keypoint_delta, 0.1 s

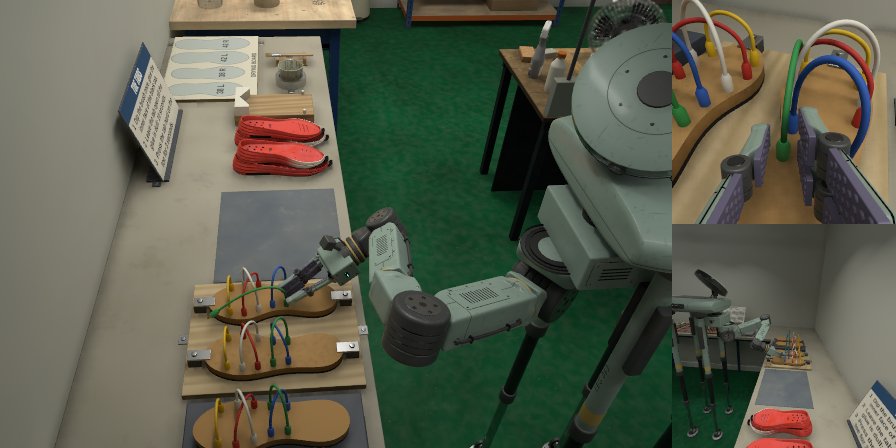R -67 958 859, -81 44 -37, -42 -2 91, 21. Base. Camera 1027, 2 66 75, 100 -3 0

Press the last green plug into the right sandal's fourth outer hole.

R512473507511520505511520505 B500500500
